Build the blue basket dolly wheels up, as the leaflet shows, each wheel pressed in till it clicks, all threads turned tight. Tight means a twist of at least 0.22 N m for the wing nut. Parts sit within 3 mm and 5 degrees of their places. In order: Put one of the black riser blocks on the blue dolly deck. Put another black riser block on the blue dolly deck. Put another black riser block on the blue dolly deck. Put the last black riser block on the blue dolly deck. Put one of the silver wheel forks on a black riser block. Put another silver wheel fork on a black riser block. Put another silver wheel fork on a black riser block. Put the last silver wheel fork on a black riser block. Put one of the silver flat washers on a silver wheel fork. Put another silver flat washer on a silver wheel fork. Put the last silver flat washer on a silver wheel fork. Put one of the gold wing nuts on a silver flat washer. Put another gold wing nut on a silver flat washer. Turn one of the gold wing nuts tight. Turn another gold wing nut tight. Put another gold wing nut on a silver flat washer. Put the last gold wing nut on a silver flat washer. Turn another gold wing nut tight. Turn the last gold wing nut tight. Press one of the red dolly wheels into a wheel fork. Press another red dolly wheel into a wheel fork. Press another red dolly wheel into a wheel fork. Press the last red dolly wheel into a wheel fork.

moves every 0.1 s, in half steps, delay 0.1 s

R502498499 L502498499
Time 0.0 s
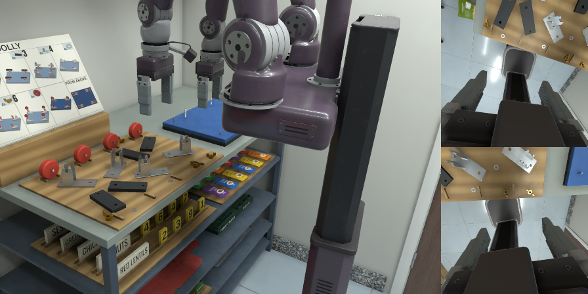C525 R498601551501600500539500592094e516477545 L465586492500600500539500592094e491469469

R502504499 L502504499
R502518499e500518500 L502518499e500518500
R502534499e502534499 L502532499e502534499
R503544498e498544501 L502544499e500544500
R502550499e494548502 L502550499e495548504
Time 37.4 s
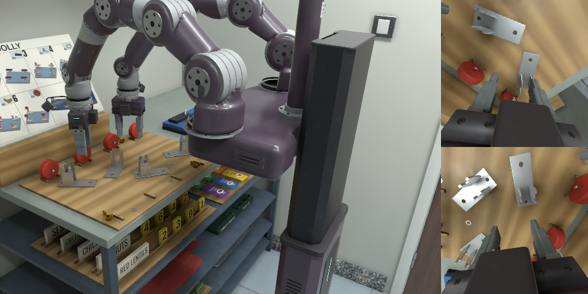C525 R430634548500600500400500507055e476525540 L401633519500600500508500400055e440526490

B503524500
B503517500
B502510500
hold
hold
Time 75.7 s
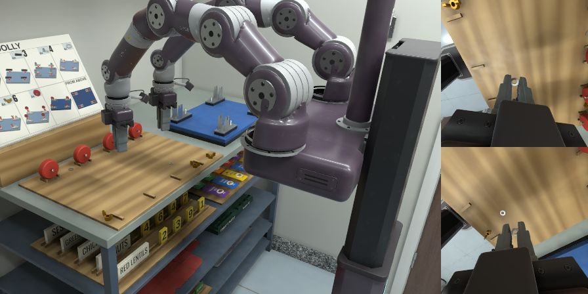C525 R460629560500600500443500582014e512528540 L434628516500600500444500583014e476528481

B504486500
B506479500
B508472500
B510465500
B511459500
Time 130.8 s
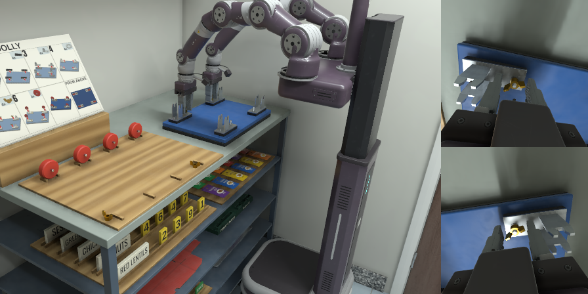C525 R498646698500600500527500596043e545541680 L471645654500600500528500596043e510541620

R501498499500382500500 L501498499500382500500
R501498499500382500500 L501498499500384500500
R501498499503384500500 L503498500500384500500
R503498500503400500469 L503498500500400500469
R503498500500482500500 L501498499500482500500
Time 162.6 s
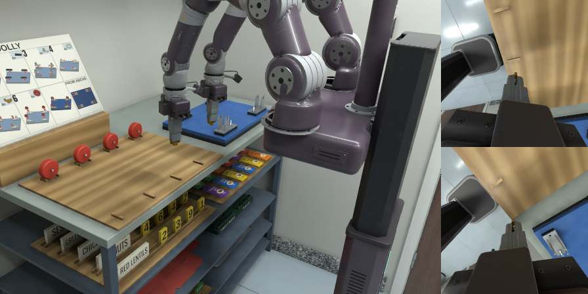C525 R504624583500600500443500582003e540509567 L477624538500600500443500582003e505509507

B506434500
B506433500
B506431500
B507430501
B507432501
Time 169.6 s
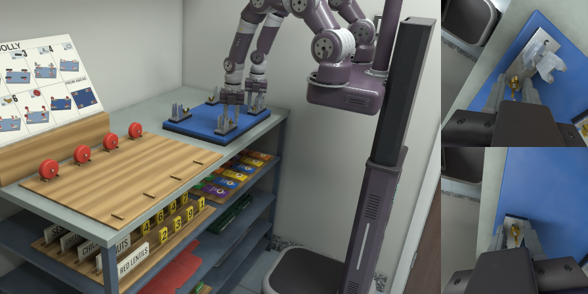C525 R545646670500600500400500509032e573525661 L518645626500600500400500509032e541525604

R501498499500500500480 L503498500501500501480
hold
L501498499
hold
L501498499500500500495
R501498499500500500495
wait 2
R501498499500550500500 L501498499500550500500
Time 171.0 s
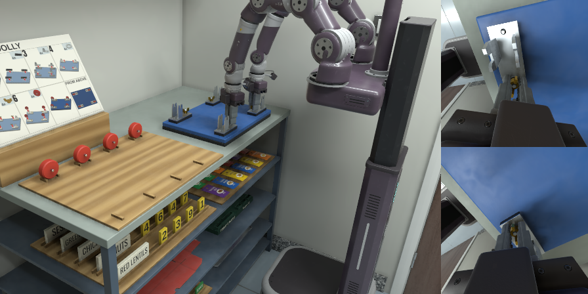C525 R545646671499600500457499590015e573525661 L518645626500600500457500590015e541525604

R504500496499616499500 L503500497500616500500
R504500496499618499500 L503500497500616500500
R504500496497616500500 L503500497500616500500
R506500494497616500500 L503500497500618500500
R504500493497616500500 L503500497500616500500
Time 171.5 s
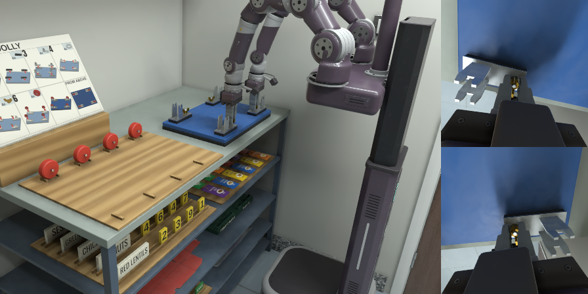C525 R545646671500600501562500578015e573525661 L518645626500600500562500578015e541525604

R504500493497616500500 L503500497500616500500
R504500493499616501500 L503500497500616500500
R503500492499618501500 L503500497500616500500
R501500493497616500500 L503500497500616500500
R501500493497598500528 L501500496500600500528
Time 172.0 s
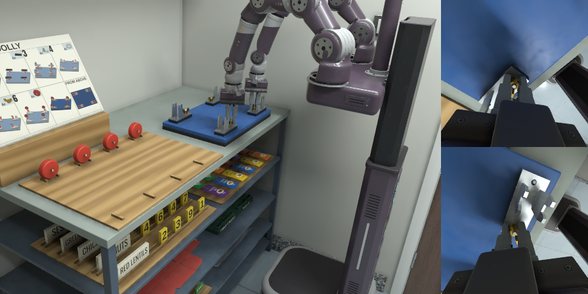C525 R545646671500600501598500478014e573525661 L518645626500600500598500479015e541526604

R501500496499518501500 L501498496500518500500
R501498496500428500500 L500498497500428500500
R501496499500390500500 L500498500500390500500
R500498500500384500500 L501498501500382500500
R501498501501382501500 L503498500500382500500
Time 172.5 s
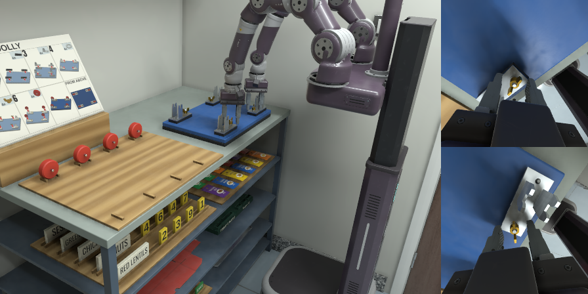C525 R545646670500600500595500530043e573525661 L518645626500600500595500531043e541526604

R503498500501382501500 L501498499500384500500
R501498499501384499500 L501498499500384500500
R501498499501384499500 L501498499500384500500
R501498499501384499500 L501498499500384500500
R501498499500384500500 L501498499500382500500
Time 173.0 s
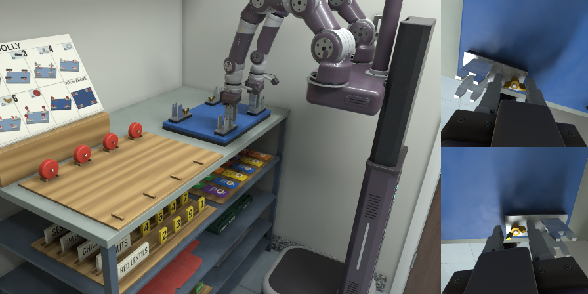C525 R545646670500600500515500599043e573525661 L518645626500600500514500599043e541525604

R501498499500382500500 L501498499500382500500
R503500500503382500500 L501498499500384500500
R501500499503384500500 L503498500500384500500
R501498499500400500469 L503498500500400500469
R501498499500482500500 L501498499500484500500
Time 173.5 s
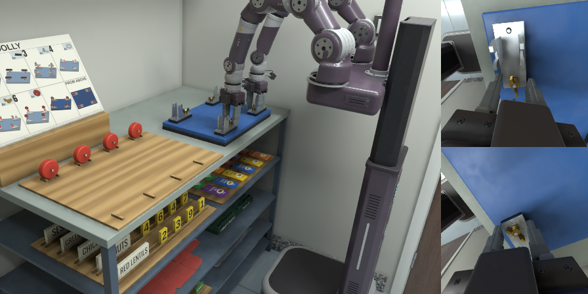C525 R545646670500600500420500560031e573525661 L518645626500600500420500560025e541525604

R501498499500570500500 L501500499500570500500
R504498499500612500500 L501500499500610500500
R504498499499620501500 L501500499500618500500
R506498497497620500496 L503500497501620501496
R506498497497618500500 L503500497501620501500
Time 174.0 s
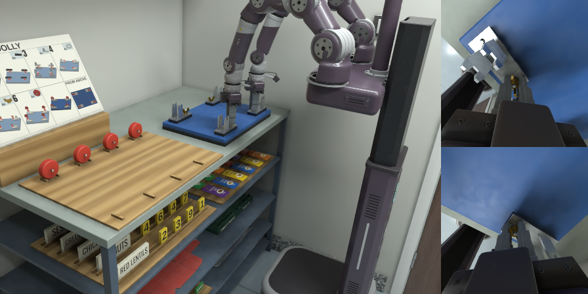C525 R544646671499600500510500600014e573525661 L518645626500600500510500599014e541525604

R506498494497618500500 L503500497500618500500
R506498494497620500500 L503500497499616501500
R506498494497620500500 L503500497500616500500
R504498493497618500500 L503500497500618500500
R504498493497618500500 L503500497500618500500
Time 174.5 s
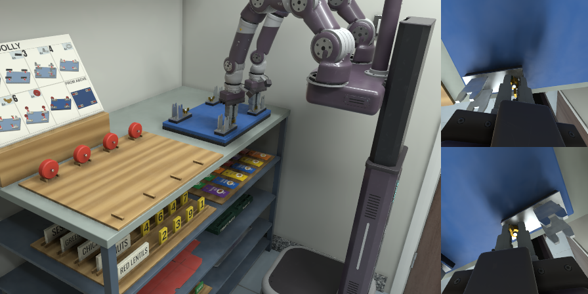C525 R545646671500600501594500535014e573525661 L518645626500600500594500534014e541525604

R503498492497620500500 L503500497500618500500
R503498492499620501500 L503500497500618500500
R502498490497612503500 L501500496500608500500
R500498492499570501500 L501500496500566500500
R500498492499524501500 L501500496500522500500
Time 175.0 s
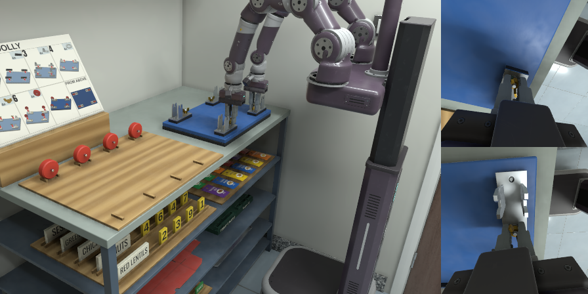C525 R545646671500600501588500452014e573525661 L518645626500600500588500452014e541525604

L501500496500504500500
hold
R500498492499494501529 L501500496500492500529
R500498494500452500500 L501500499500450500500
R500498497500406500500 L501500499500404500500
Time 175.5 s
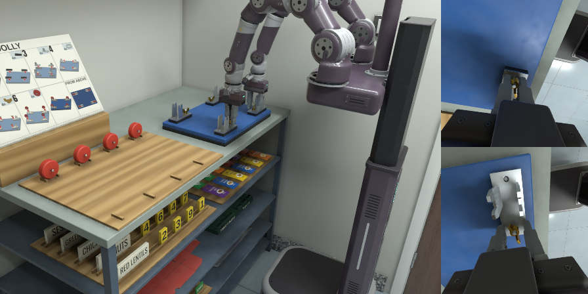C525 R545646671500600500594500466043e573525661 L518645626500600500594500465043e541526604

R501498499500388500500 L500498500500386500500
R503500500500384500500 L500498500500384500500
R503500500500382500500 L501498499500384500500
R500498500500382500500 L503498500500382500500
R501498499503382500500 L501498499500382500500
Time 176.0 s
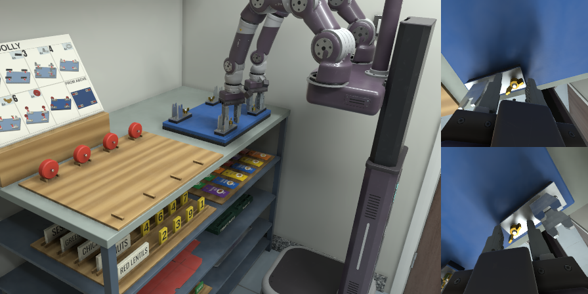C525 R545646671500600500565500576043e573525661 L518645626500600500565500576043e541526604

R501498499503384500500 L501498499500384500500
R501498499500384500500 L501498499500382500500
R501498499500384500500 L501498499500384500500
R501498499501384499500 L503498500500384500500
R501498499503382500500 L503498500500382500500
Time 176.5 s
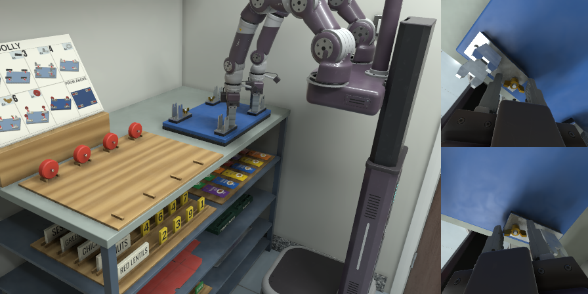C525 R545646670500600500470500595043e573525661 L518645626500600500470500595043e541526604

R503498500501384501500 L501498499500384500500
R503498500500400500469 L501498499500400500469
R501498499500482500500 L501500499500482500500
R501500499500570500500 L501500499500572500500
R503500497500610500500 L501500499501610501496
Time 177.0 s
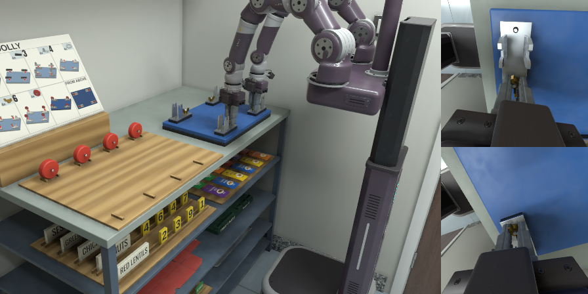C525 R545646671500600500437500577014e573525661 L518645626500600500437500577014e541526604

R503500497500618500496 L501500499501618501500
R503500497497618500500 L501500499500618500500
R503500497497618500500 L501500499500618500500
R503500497497618500500 L501500499500618500500
R503500497499616501500 L501500499500616500500
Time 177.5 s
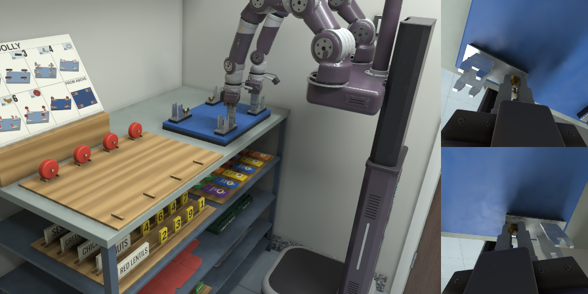C525 R545646671500600500542500591014e573525661 L518645626500600500542500591014e541526604

R503500497499618501500 L501500499500616500500
R503500497497618500500 L501500499500616500500
R503500497497616500500 L501500499500618500500
R503500497499616501500 L501500499500618500500
R503500497499618501500 L501500499500618500500
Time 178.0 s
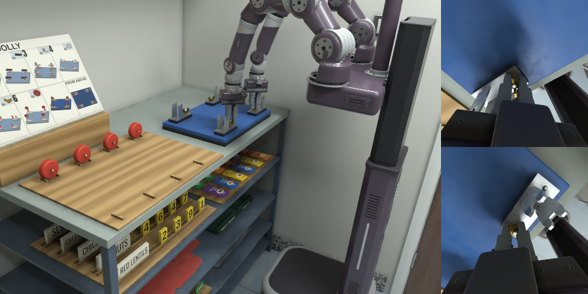C525 R545646671500600501599500490014e573525661 L518645626500600500599500490014e541526604

R501500496499602501529 L501500499500600500529
R501500496499518501500 L501500499500518500500
R501498499499428501500 L501500499500430500500
R501498499500390500500 L501498499500390500500
R501498499500384500500 L503498500500382500500
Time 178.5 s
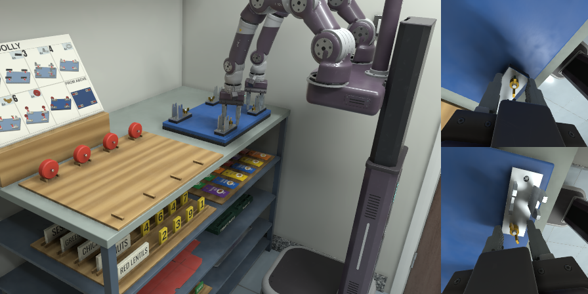C525 R545646670500600500598500519043e573525661 L518646626500600500598500519043e540526604

R501498499501382501500 L503498500500382500500
R500498500501384501500 L501498499500384500500
R501498499501384499500 L501498499500384500500
R503498500501382499500 L501498499500382500500
R501498499503382500500 L501498499500384500500
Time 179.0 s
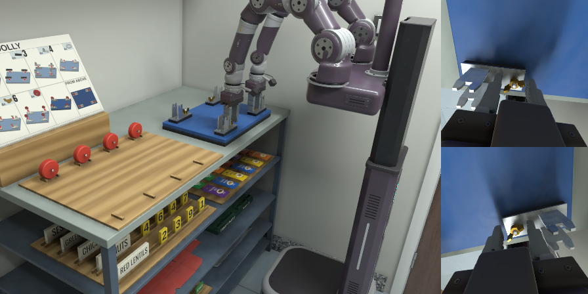C525 R545646671500600500536500593043e573525661 L518646626500600500536500593043e540526604

R501498499501384501500 L501498499500384500500
R501498499500384500500 L501498499500382500500
R503498500501384499500 L501498499500382500500
R503500500503384500500 L503498500500384500500
R501498499503392500500 L503500500500392500500
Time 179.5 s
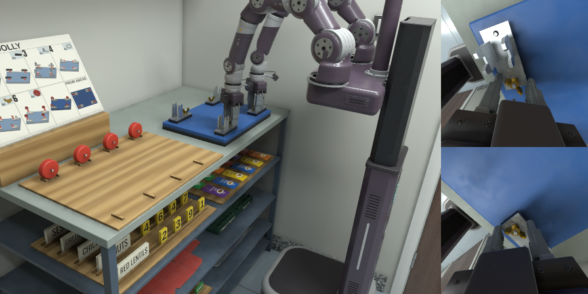C525 R545646671500600500432500573043e573525661 L518645626500600500431500573043e540526604

R501498499500432500500 L501500499499434501500
L501498499499478501500
R501498499500498500500
R501498499
hold
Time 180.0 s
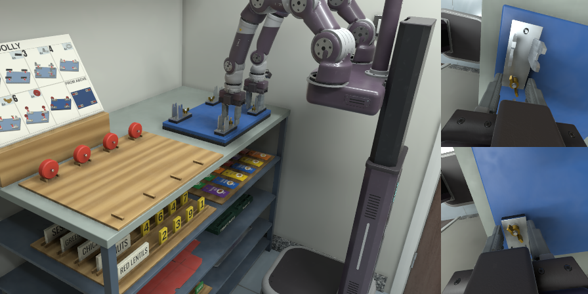C525 R545646670500600500413500550043e573525661 L518645626500600499413500549043e541526605

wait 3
L501500496
hold
L501498499
hold
hold
R501498499500550500469 L501498499500550500469
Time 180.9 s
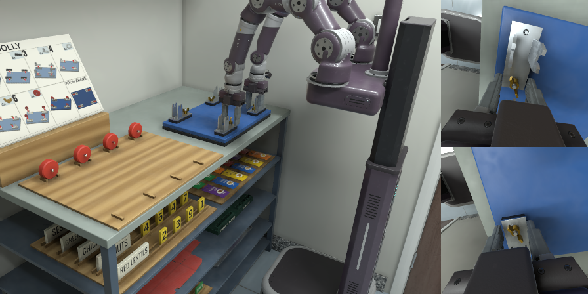C525 R545646670500600500416500554043e573525661 L518646626500600499416500554043e541526604

R501498499500600500500 L501498499501600499500
R501498499500614500500 L501498499501614499500
R506500500499616501500 L503500497500616500500
R507500499499616501496 L503500497500618500496
R506500497497618500500 L503500497500618500500
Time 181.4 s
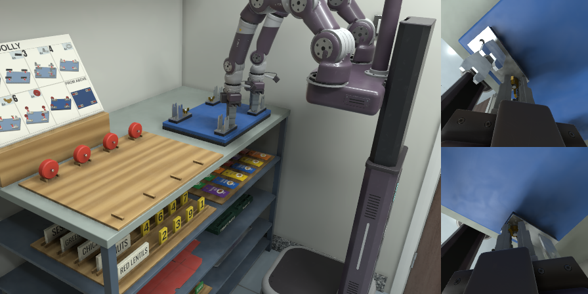C525 R545646671499600501510499599014e573525661 L518646626500600500510500599014e540526604

R507500496497618500500 L503500497500618500500
R507500496497618500500 L503500497500618500500
R506500494497618500500 L503500497500616500500
R506500494497618500500 L503500497500616500500
R506500494497616500500 L501500496500618500500
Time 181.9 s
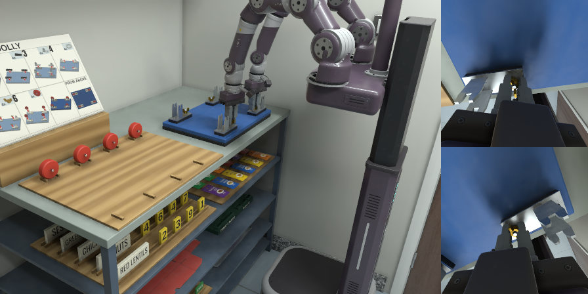C525 R545646671500600501590500544014e573525661 L518646626500600500590500544014e540526604

R504500493497616500500 L501500496500618500500
R504500493497618500500 L501500496500616500500
R501500493499600501529 L501500496500600500529
R501500493499518501500 L501500496500518500500
R501500493499430501500 L501498496500428500500
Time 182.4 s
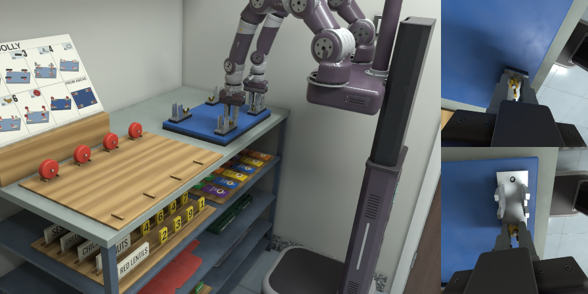C525 R545646670500600500597500475043e573525661 L518646626500600500597500475043e540526604

R501498499500390500500 L501498499500390500500
R501498501500382500500 L500498500500384500500
R500498500500382500500 L501498501500382500500
R501498499501384499500 L503498500500382500500
R501498499503382500500 L501498499500382500500
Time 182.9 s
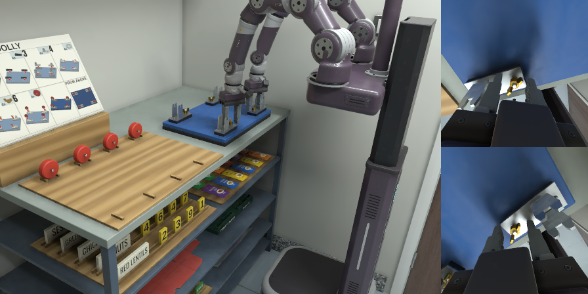C525 R545646671500600500573500568043e573525661 L518646626500600500573500569043e540526604

R501498499501382501500 L501498499500384500500
R501498499500384500500 L501498499500384500500
R503498500501384499500 L501498499499384501500
R503498500501384499500 L501498499499384501500
R501498499501384499500 L501498499501384501500
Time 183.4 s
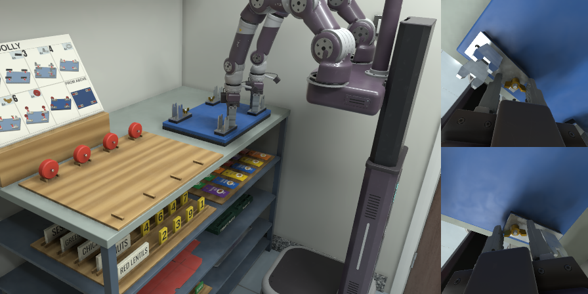C525 R545646671500600500471500596043e573525661 L518646626500600499470501596043e540526604

R501498499501382501500 L501498499501382501500
R501498499501398501469 L501498499500398500469
R501500499500482500500 L503498500500482500500
R501500499500572500500 L503500500500572500500
R504500499500612500496 L504500499500612500496
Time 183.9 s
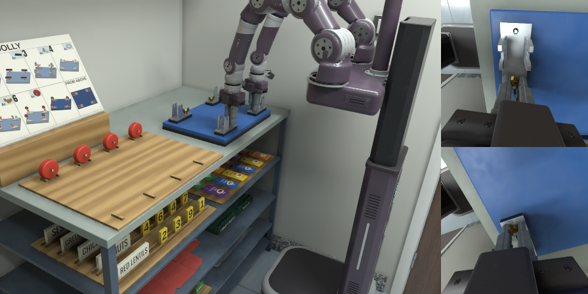C525 R545646671500600500446500584014e573525661 L518646626500600500445500584014e540526604

R504500499499618501500 L504500499500618500500
R503500497499618501500 L504500499500618500500
R503500497497618500500 L504500496500620500500
R504500496497616500500 L504500496499620499500
R504500496497618500500 L504500496499620499500
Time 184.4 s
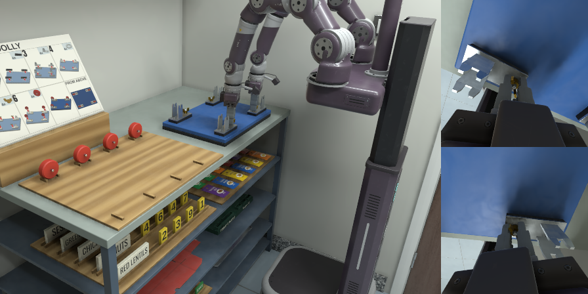C525 R545646671500600500553500585014e573525661 L518646626500600500552500585014e540526604

R504500496497618500500 L504500496499620499500
R504500496497616500500 L504500496500618500500
R504500496499618501500 L503500494499618501500
R503500494499618501500 L503500494499618501500
R503500494497616500500 L503500494497618500500
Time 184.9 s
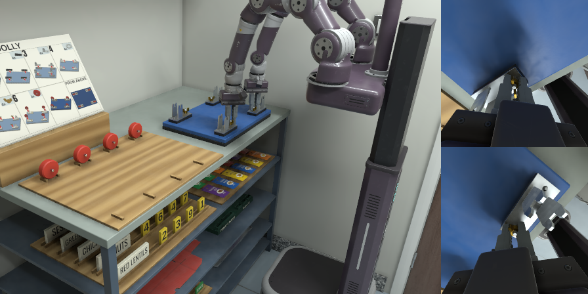C525 R545646671500600501600500500014e573525661 L518646626500600501600500501014e540526604

R503500494497608500500 L503500494497610500500
R501500496499568501500 L501500493500568500500
L500500494500524500500
R501500496500504500500
hold
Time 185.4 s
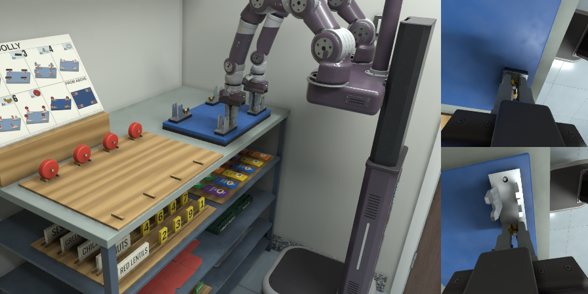C525 R545646671500600500587500450014e573525661 L518646626500600500587500451014e540526604

hold
R501500496500448500529 L501500496499450501529
R501500496500398500500 L501500496500400500500
R501500496500382500500 L500498497500384500500
R501498499501382501500 L501498499500382500500
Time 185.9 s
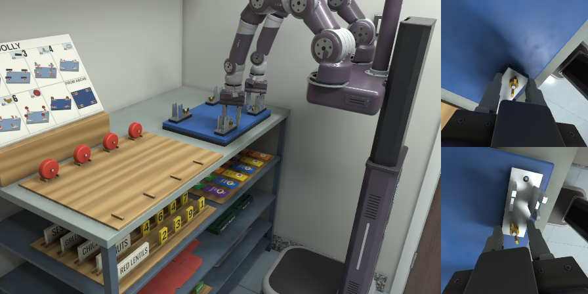C525 R545647670500600500598500520043e573525661 L518646626500600500598500520043e540526604

R503498500503384500500 L503498500500384500500
R501498501501384499500 L503498500500384500500
R500498500501384499500 L500498500500382500500
R501498499500384500500 L501498499500384500500
R501498499500384500500 L501498499500384500500
